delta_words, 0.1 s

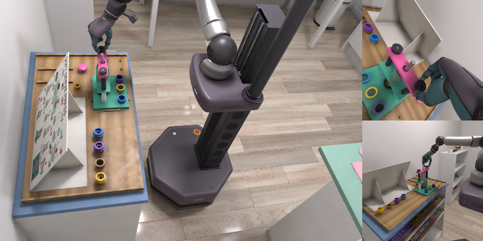R -169 888 982, 0 100 1, -76 1 -65, 12, tips 15 28 124, 16 65 125, 6 45 62, -10 43 56, -22 42 51. Base. Camera 1116, 14 79 59, 98 -17 0

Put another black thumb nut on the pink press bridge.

R down 1 cw 4 close 12t502517495i502484495m500500501r500499500l500500500 B500500500
